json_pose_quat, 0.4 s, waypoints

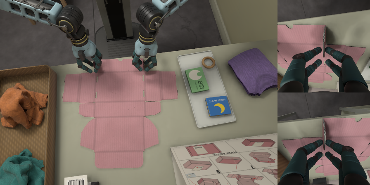R 496 -94 839, 26 7 -96, 7 99 9, 4, tips 19 -9 132, 19 11 131, -19 11 131, -19 -11 131. L 519 116 840, 24 -11 -96, 12 99 -9, 7, tips 19 10 131, 19 -13 131, -19 -13 131, -19 13 131. Base. Camera 865 67 1507, -33 2 -94, 12 99 -2
{"right": {"position": [0.496, -0.094, 0.839], "rotation": [0.131, 0.040, 0.990, 0.039], "gripper": 0.004, "thumb": [0.019, -0.009, 0.132], "index": [0.019, 0.011, 0.131], "middle": [-0.019, 0.011, 0.131], "ring": [-0.019, -0.011, 0.131]}, "left": {"position": [0.519, 0.116, 0.840], "rotation": [0.126, 0.055, 0.989, -0.051], "gripper": 0.007, "thumb": [0.019, 0.010, 0.131], "index": [0.019, -0.013, 0.131], "middle": [-0.019, -0.013, 0.131], "ring": [-0.019, 0.013, 0.131]}, "base": [0.000, 0.000, 0.000]}

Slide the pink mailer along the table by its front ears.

{"right": {"position": [0.471, -0.096, 0.839], "rotation": [0.130, 0.040, 0.990, 0.039], "gripper": 0.000, "thumb": [0.019, -0.004, 0.129], "index": [0.019, 0.005, 0.129], "middle": [-0.019, 0.005, 0.129], "ring": [-0.019, -0.005, 0.129]}, "left": {"position": [0.488, 0.115, 0.840], "rotation": [0.128, 0.051, 0.989, -0.050], "gripper": 0.000, "thumb": [0.018, 0.006, 0.131], "index": [0.019, -0.009, 0.131], "middle": [-0.019, -0.006, 0.131], "ring": [-0.019, 0.007, 0.131]}}
